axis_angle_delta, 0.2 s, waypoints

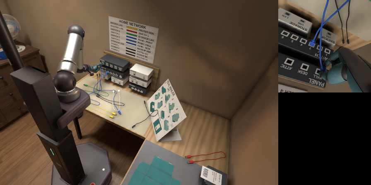R 617 196 209, 95 -19 24, 27 13 -95, 0, tips 16 36 125, 16 57 126, 7 45 63, -10 43 56, -22 41 51. Base. Camera -411 -650 997, 71 29 -64, 45 -89 9

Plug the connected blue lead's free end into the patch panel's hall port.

position: 1.0 0.0 0.2; rotation: 0.11 0.97 0.24 2.1; thumb: 0.4 3.7 -1.9; index: 0.7 -3.6 -2.1; middle: 0.0 0.0 0.1; ring: 0.0 0.0 0.0; little: 0.0 0.0 0.0
base: 0.0 -0.1 0.0
